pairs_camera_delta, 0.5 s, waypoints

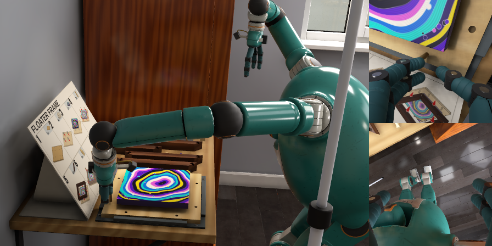R 253 -203 1799, -5 93 37, 40 -31 86, 113, tips 0 -65 145, 12 64 147, -12 65 146. L -220 201 1336, -9 72 68, 9 69 -72, 14, tips 0 16 145, 12 -16 146, -12 -15 147. Base. Camera 736, 5 -93 -36

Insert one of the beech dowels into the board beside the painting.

R: position x=+0 y=+0 z=+0 grip=-1 thumb thumb_x=+0 thumb_y=+0 thumb_z=+0 index index_x=+0 index_y=-1 index_z=+0 middle middle_x=+0 middle_y=+0 middle_z=+0 | L: position x=-1 y=+13 z=+5 rotation rx=-0.2 ry=+0.0 rz=-0.1 grip=-1 thumb thumb_x=+0 thumb_y=+0 thumb_z=+0 index index_x=+0 index_y=+1 index_z=+0 middle middle_x=+0 middle_y=+0 middle_z=+0 | base forward=+0 left=+0 turn_left=+0.0
